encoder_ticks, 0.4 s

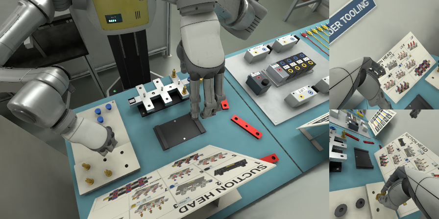R joints 63 55 -48 107 80 -67 7, 676 -145 97, 0 0 -100, 57 82 0, 0, tips 17 39 133, 17 61 135, 7 48 70, -11 44 62. L joints 85 36 -37 98 57 -112 61, 694 91 326, 0 0 -100, -100 0 0, 104, tips 9 10 133, 25 -112 135, 7 -113 135, -11 -113 131. Torso joints 629. Base. Camera 911 -21 642, -50 13 -86, 25 97 0
2770,2671,1498,3267,2958,1290,2123,0,17,39,133,17,61,135,7,48,70,-11,44,62,3013,2463,1624,3168,2696,777,2747,104,9,10,133,25,-112,135,7,-113,135,-11,-113,131,629,0,0,2048

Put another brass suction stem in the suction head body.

2801,2609,1469,3379,2867,1249,2307,0,18,52,128,19,48,129,7,49,68,-11,46,61,3013,2463,1624,3168,2696,777,2748,104,9,10,133,25,-112,135,7,-113,135,-11,-113,131,629,0,0,2048
